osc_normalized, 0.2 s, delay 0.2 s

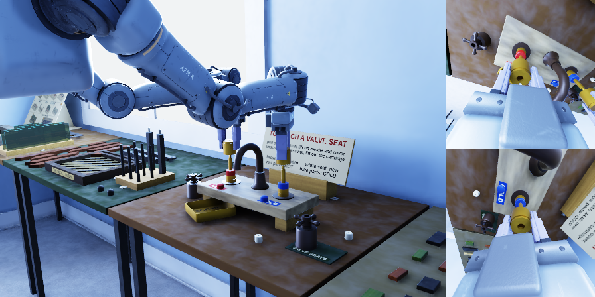R 643 -127 200, 2 1 -100, 88 47 2, 41. L 644 87 195, 1 0 -100, 23 -97 0, 41. Base. Camera -304 -852 496, 68 70 -23, 71 -70 -4

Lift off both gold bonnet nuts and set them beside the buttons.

[-0.086, -0.072, -0.050, 0.025, -0.095, -0.161, 0.36, -0.067, 0.058, -0.018, -0.024, -0.108, -0.048, 0.36, 0.000, 0.000, 0.000]
